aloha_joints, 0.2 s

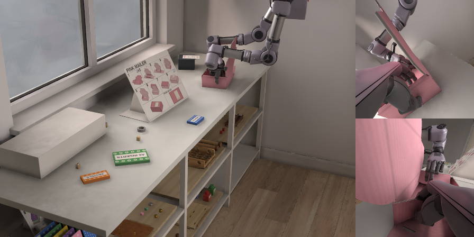R joints 18 -3 64 45 -109 -74, 359 -111 807, -53 12 -84, 0 99 14, 0, tips 4 46 121, 21 49 122, 5 58 127, -11 48 119, -29 53 109. L joints 3 -6 93 43 -95 -88, 383 80 828, 0 -22 -98, 4 98 -22, 41, tips 15 -30 123, 24 -86 125, 5 -87 125, -12 -42 62, -27 -39 57. Torso joints 640. Base. Camera -44 2796 1793, 22 -89 -41, -97 -24 1
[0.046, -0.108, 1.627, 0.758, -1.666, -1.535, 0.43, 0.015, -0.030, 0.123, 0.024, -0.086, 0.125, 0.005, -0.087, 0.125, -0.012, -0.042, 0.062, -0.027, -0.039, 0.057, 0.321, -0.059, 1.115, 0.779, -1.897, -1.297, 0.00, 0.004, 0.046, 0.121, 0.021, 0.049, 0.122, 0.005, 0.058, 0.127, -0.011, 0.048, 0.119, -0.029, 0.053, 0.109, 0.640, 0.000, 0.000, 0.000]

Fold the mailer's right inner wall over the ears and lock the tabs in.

[0.044, -0.089, 1.621, 0.771, -1.662, -1.521, 0.27, 0.015, -0.030, 0.123, 0.024, -0.077, 0.125, 0.005, -0.081, 0.125, -0.011, -0.041, 0.063, -0.027, -0.039, 0.057, 0.317, -0.058, 1.116, 0.780, -1.899, -1.301, 0.00, 0.017, 0.071, 0.108, 0.019, 0.027, 0.107, 0.005, 0.050, 0.123, -0.011, 0.048, 0.119, -0.030, 0.052, 0.109, 0.639, 0.000, 0.000, 0.000]
